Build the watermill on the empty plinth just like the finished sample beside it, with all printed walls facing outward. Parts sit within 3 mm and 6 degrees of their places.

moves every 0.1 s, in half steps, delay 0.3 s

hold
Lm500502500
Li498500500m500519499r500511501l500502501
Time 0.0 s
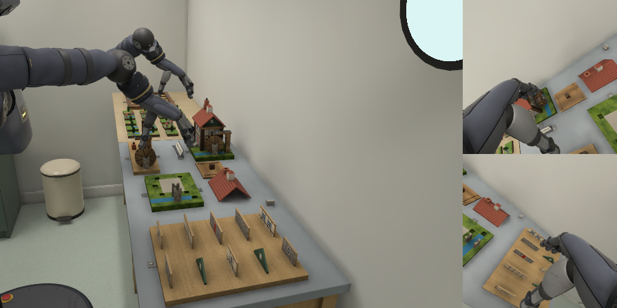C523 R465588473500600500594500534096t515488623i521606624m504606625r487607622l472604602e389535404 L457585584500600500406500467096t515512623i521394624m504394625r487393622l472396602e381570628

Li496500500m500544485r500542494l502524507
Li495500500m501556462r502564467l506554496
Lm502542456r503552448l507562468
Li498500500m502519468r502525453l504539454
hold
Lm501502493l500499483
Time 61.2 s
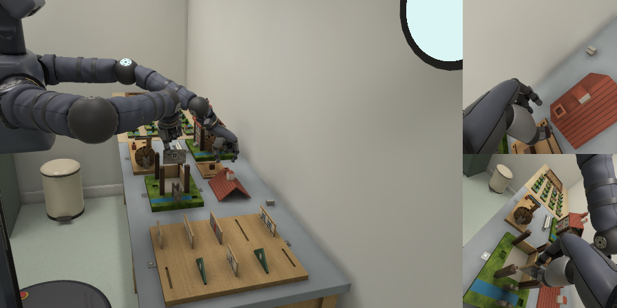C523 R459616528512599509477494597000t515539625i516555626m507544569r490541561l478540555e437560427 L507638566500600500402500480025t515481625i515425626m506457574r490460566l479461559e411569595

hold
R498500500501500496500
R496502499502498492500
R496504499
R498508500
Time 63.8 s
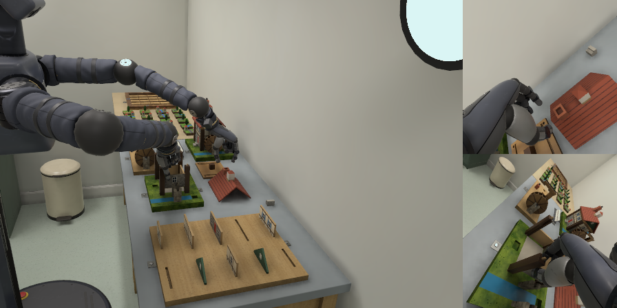C523 R459640528516598510476493597000t515539625i516555626m507544569r490541561l478540555e440568429 L507638567500600500402500480025t515481625i515425626m506457574r490460566l479461559e411569595

hold
hold
R500500500
hold
Rt500504499i500495499
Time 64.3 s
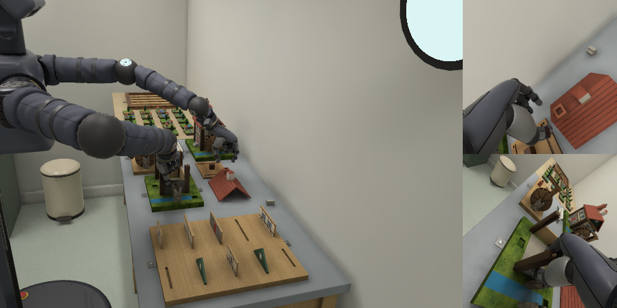C523 R459644528516598511476493597000t515539625i516555626m507544569r490541561l478540555e440569430 L507638567500600500402500480025t515481625i515425626m506457574r490460566l479461559e411569595

R500498502t500501500i500498500
Rt500499500i500501500
R500498500t500498500i500502500
R500494500t500497499i500504499
R500482500t500496500i499505500
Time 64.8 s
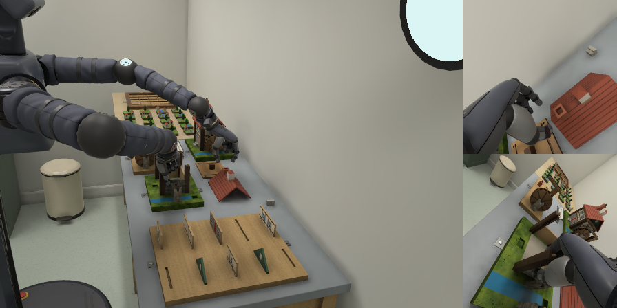C523 R459644528516598511476493597000t515538625i516556627m507544569r490541561l478540555e440569430 L507638567500600500402500480025t515481625i515425626m506457574r490460566l479461559e411569595

R500468500t500492499i499507499m500500502r500500502l500500502
R498454500m500499503r500499503l500499503
R498444500m500499503r500499504
R500440500m500500502l501499502
R502444498500502500500m499500502r500500502e491478492
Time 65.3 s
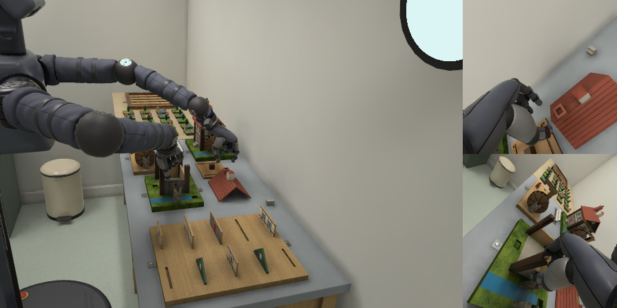C523 R459637528516598511476493597007t515531624i515563625m507543571r490541562l478540557e439567428 L507638567500600500402500480025t515481625i515425626m506457574r490460566l479461559e411569595

R511458488500512502500l501500501e488480489
R524472472499526504500m500500502r500500501l500500501
R540484453499544506500
R554496435499558506500
R562506425501568506500
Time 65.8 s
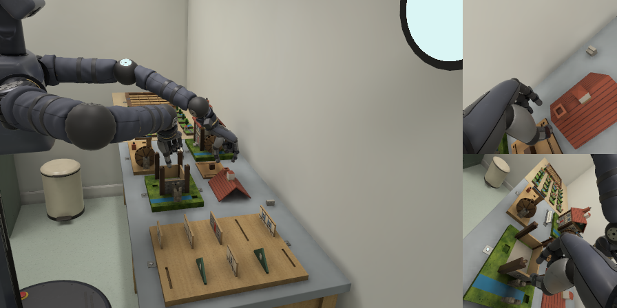C523 R461624525516598509486493599009t515529624i515564625m506543574r490540565l479539559e435563424 L507638567500600500402500480025t515481625i515425626m506457574r490460566l479461559e411569595

R567512422502574509500
R569520420502576509500
R572526419503576507500
R572528419505576507500e482506486
R570530418505576505500e493504494
